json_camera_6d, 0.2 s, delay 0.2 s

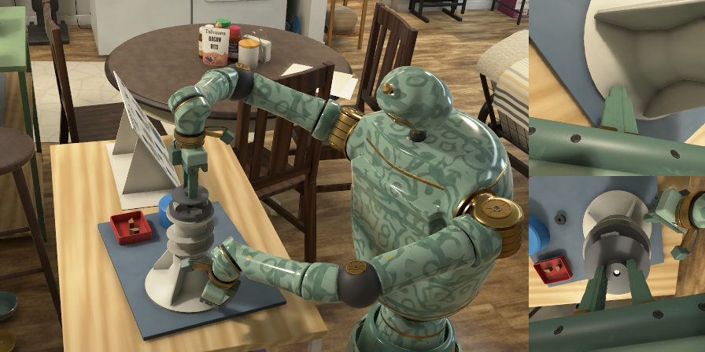R -170 30 1577, -5 86 51, 39 49 -78, 27. L -129 294 1635, -28 57 77, 32 -70 63, 0. Base. Camera 1126, 5 -86 -51
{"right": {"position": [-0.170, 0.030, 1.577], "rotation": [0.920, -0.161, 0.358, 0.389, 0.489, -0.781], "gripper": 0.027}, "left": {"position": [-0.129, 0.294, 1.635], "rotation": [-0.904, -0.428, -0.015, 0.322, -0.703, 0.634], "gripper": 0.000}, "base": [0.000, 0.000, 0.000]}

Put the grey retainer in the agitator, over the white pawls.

{"right": {"position": [-0.170, 0.046, 1.586], "rotation": [0.920, -0.161, 0.358, 0.390, 0.489, -0.781], "gripper": 0.018}, "left": {"position": [-0.129, 0.294, 1.635], "rotation": [-0.905, -0.426, -0.016, 0.320, -0.704, 0.634], "gripper": 0.000}, "base": [0.000, 0.000, 0.000]}
